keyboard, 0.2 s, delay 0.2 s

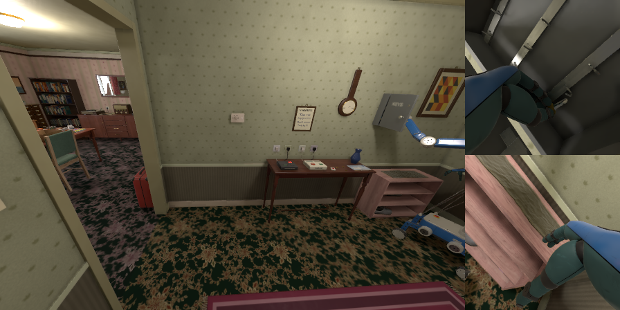R 2546 865 1525, 4 100 1, -23 0 97, 96, tips 15 -12 123, 21 106 124, 4 106 125. L 1819 279 1899, -24 62 75, 19 79 -59, 3, tips 15 -36 124, 21 -55 125, 4 -52 124. Base. Camera 838, 1 40 92, 100 -3 0

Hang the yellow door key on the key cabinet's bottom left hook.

L> z4 thumb 0 11 2 index 1 -11 2 middle 0 -9 1
